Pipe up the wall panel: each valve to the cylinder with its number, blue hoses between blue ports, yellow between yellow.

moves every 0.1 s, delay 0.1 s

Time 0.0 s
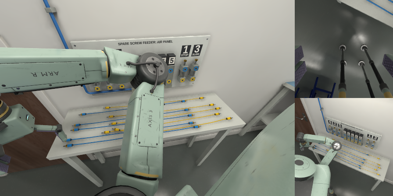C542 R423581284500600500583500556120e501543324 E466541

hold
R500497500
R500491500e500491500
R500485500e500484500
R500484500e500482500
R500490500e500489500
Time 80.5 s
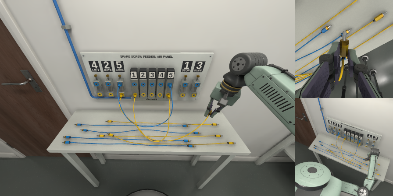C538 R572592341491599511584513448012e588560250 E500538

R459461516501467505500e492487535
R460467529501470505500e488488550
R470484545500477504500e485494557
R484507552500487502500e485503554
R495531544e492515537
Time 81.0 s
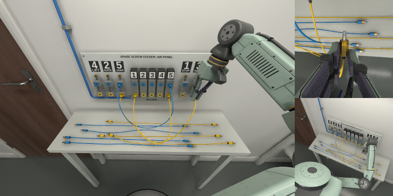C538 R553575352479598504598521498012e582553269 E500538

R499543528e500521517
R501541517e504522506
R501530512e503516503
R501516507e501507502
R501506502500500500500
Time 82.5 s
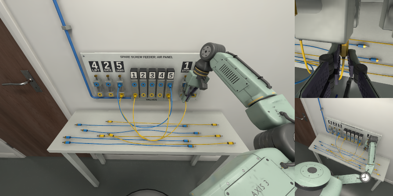C538 R552594368478597503597522503012e580562282 E500538

R500502510501500500500
R500501512502500500500
R500501515503500500500
R501501518503500500500
R500501518504500500500
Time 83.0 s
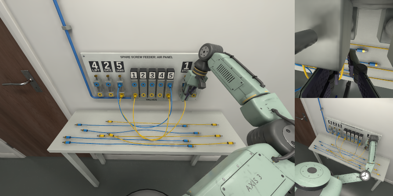C538 R552595372477597503597523503012e579563286 E500538

R500501517
R500501514
R500501511
R500500504502502500500
R500500497501502500500e503496493
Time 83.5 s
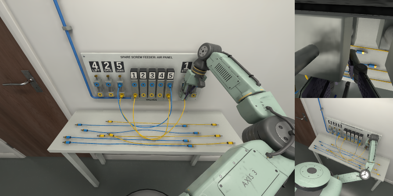C538 R552595374477597502597523504012e578563288 E500538

R500500496
hold
hold
R500499497499500500511
hold
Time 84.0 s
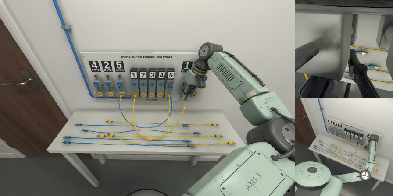C538 R552595373477597504597523503012e579562285 E500538

hold
hold
R501498499500501500500
R506488492500504499500
R513477485500509498500
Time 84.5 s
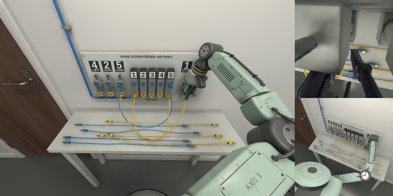C538 R552594372477597503597523502023e579562285 E500538

R528478480500519497500
R540487479500529496517e510487465
R546501482499534496500e509490466
R544512487499535496500e507494474
R541520492498536495500e505498480
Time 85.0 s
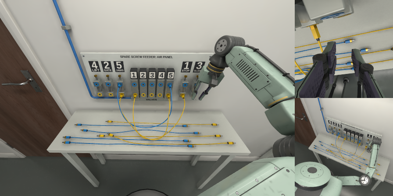C538 R567587364485598510593517466030e582556272 E500538

R539523495498536495500e504500486
R536526496497535496500e502501492
R533529497497535496500e502503497
R532532498496535496500e501504502
R530534499496535497500e500505506
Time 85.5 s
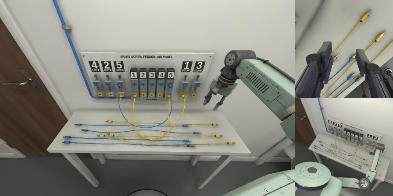C538 R586599361500599510555509417040e584556266 E500538

R529539500496534498500
R526540500496530498500
R521539500497523498500
R514533500498515499500
R506520500500508500500e501506503
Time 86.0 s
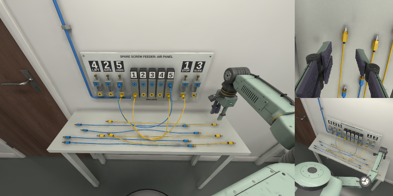C538 R601619360507600501503501400040e585562270 E500538

Re500500501
hold
hold
R497509500500500500481
R494518500
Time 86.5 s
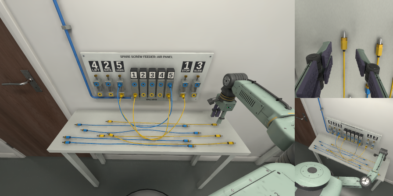C538 R602624360507600500496500400040e585564271 E500538

R494524500
R496523500500499499500
R498519500
R500513500
R500509501
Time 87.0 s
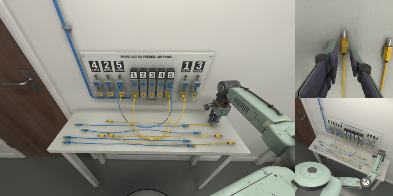C538 R600634360508600500497500400021e586569270 E500538

R500506500
R500503500
R500502500500500500479
hold
R500502500499500500500
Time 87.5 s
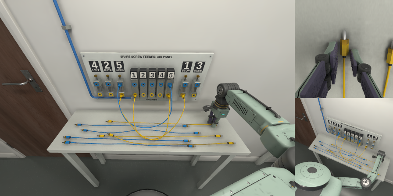C538 R600636361507600501497501400020e586571270 E500538

R500502499
hold
hold
hold
hold
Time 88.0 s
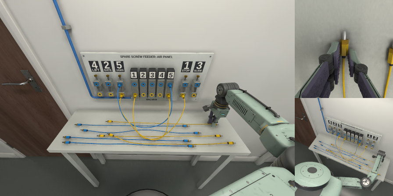C538 R600636361507600500497501400013e586571271 E500538

hold
hold
R494490496499498500500e500492497
R486478494499496500500e499483493
R474466492500491500500
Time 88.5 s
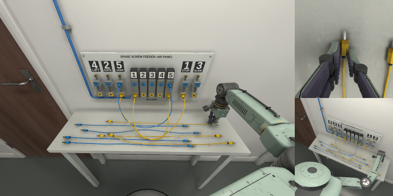C538 R599636360507600500498500400012e586570270 E500538

R464463489500487500500
R457461486500483500500
R453461485499480500500e497476487
R452463484499478500500e496477489
R449463484499477500500e496479490
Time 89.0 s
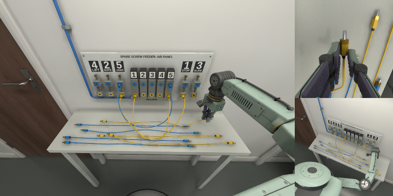C538 R581617355509600502522501402012e586559263 E500538

R449465484499476500500e496484492
R449465484499475500500e495484495
R448466484500474500500e495486498
R447466485500473500500e495487501
R447469486500474500500e494489507
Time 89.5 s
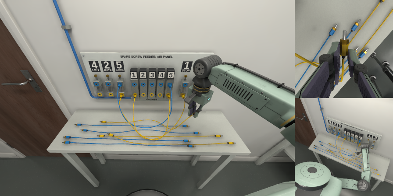C538 R555599346509599506561500421012e583549259 E500538

R445471489500474500500e493489513
R443476495500474500500e491490522
R441482502500474500500e488491531
R440491512500475501500e484494541
R441498522500476501500e480497549
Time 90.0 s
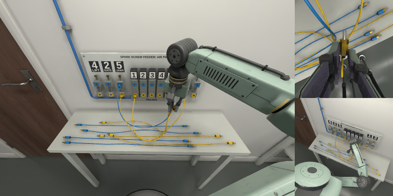C538 R527585342506599510590499456012e579544267 E500538

R446507531500478500500e477501552
R452512536501480500500e476504550
R460514537501483501500e477507544
R468515536502487501500
R479515532502491501500
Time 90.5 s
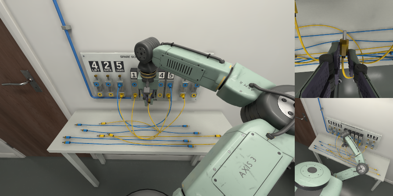C538 R500589357502599511600499493012e567544293 E500538

R489512525501495500500
R496507515501498500500
hold
hold
hold
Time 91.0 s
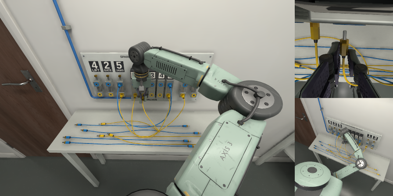C538 R494593367501599513600499502012e561547302 E500538

hold
hold
R501500500
hold
hold
hold
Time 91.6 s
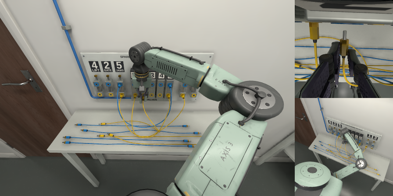C538 R494593367501599513600499502012e562548302 E500538

R501502503
R501504506500499500500
R500504508
R500503508
R500502508
R500501509501500500500
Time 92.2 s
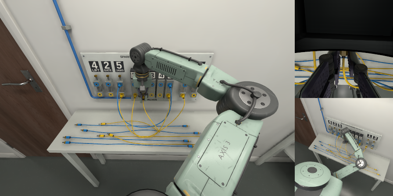C538 R494595370500599513600499503012e561549303 E500538

hold
R501501505502500500508
R501501502504500500500
R500501501506500500500e507505495
R500501500509500500500e511512495
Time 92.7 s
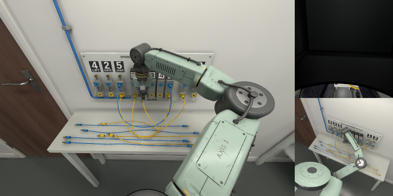C538 R494595372500599515600499503013e561549304 E500538

R500501500512500500500
R500501500510500500500
R500501500507500500500
hold
hold
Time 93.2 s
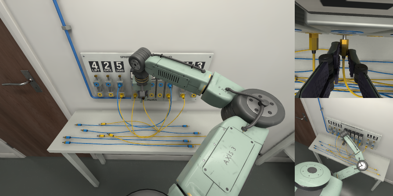C538 R494596371501596529600498503013e565553300 E500538

R500500501
R500500501500500501490
hold
hold
hold
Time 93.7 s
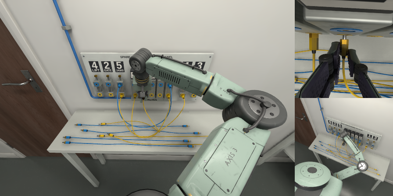C538 R494596371500595530600499503013e566553300 E500538

hold
hold
hold
hold
R500499503496500500500
R500497506493500500500
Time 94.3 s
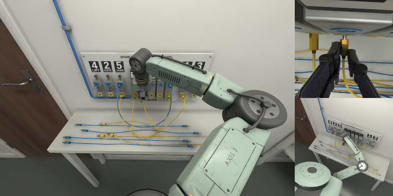C538 R494596371500595530600499503012e566553300 E500538

R501498510495499499500
R501500512
R501501514502500500500
R501501516
R501501514
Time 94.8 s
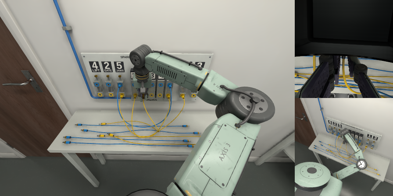C538 R494595374500598522600499504012e563553304 E500538

R501501514
hold
R501501512
R501501505503501500500
R500500498502502500500
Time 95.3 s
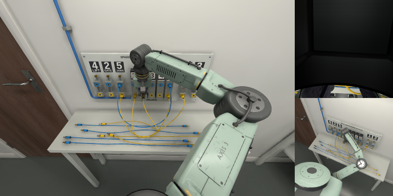C538 R494595374500598521600499504012e562553305 E500538

R500500496501502500500
hold
hold
R501500497499500500511
hold
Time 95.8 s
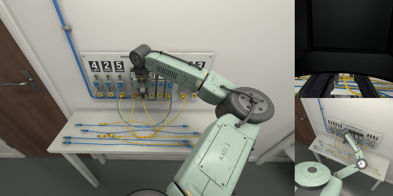C538 R494595373500598522600499503012e563553304 E500538

hold
hold
R499498499
R497487492500497500500e500491495
R492474483499493500500
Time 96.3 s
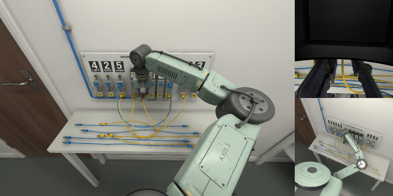C538 R494595373500598521600499503023e563553304 E500538

R479466476498486500500
R464464473498480500500
R452470473497474499500e477487515
R445476474496470499517e469489522
R440486478496467499500e462494528
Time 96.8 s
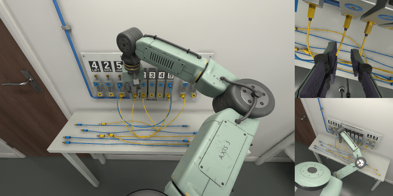C538 R481579361495598518595499530023e557546305 E500538

R438497482496466498500e459501531
R440513488496466498500e457508532
R445526494497466498500e459516531
R453540503497465497500e463525529
R461550509498466497500e466530526
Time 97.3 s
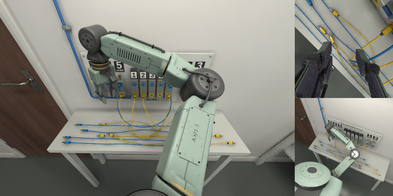C538 R451581353492599507561500579040e537548320 E500538

R468558512498467497500e471534522
R473560514499469497500e474534518
R479558514500473498500e479533514
R483557514500476498500e482531511
R489549511501483499500e489525507
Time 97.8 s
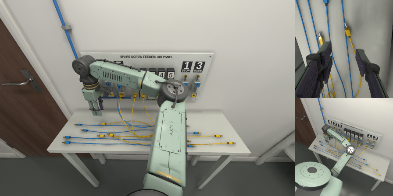C538 R434608358496600500509501600040e521564331 E500538

R494537507501490500500e495519504
R498520503501496500500e501510501
hold
hold
hold
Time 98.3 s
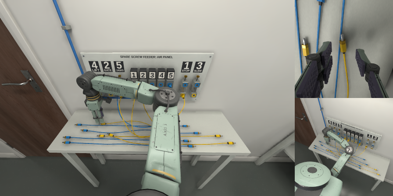C538 R431625361498600499491500600040e518572333 E500538

hold
R504508501500497500479
R507515500500494500500
R509520500500494500500
R507519500500495500500
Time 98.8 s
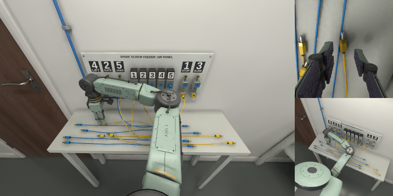C538 R433628361498600500486500599032e519574333 E500538

R504516500
R501513501
R500508504
R499505508e496500501
R498502510e495498501
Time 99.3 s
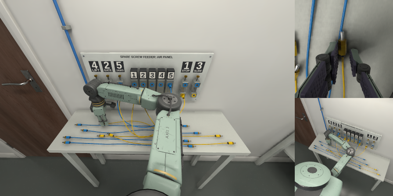C538 R434635363498600499483500599019e521578333 E500538

R498500510e495498501
R499499507
R499499504
hold
R500500500
